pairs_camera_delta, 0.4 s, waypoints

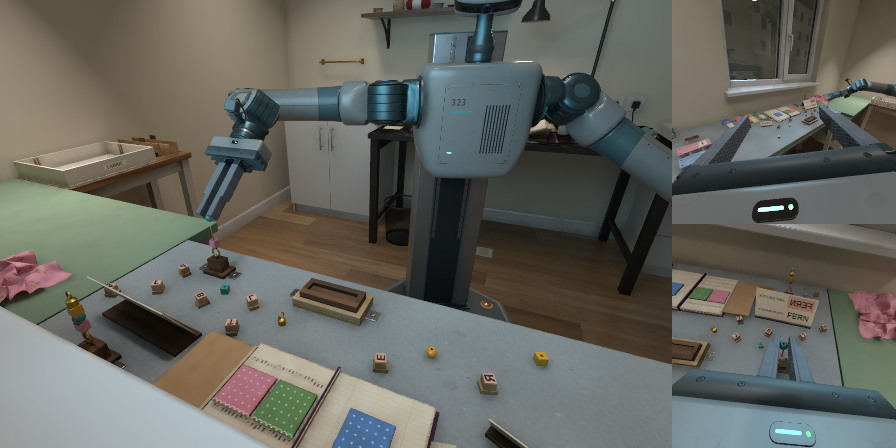R -249 -24 684, -31 88 -35, -90 -17 39, 15. L 633 -142 483, -94 23 -26, -35 -59 73, 128. Base. Camera 1192, -3 -90 -44

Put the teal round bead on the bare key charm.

R: position x=-1 y=+2 z=+3 rotation rx=+0.0 ry=+0.0 rz=+0.1 grip=-6 | L: position x=+0 y=+0 z=+0 | base forward=+0 left=+0 turn_left=+0.0
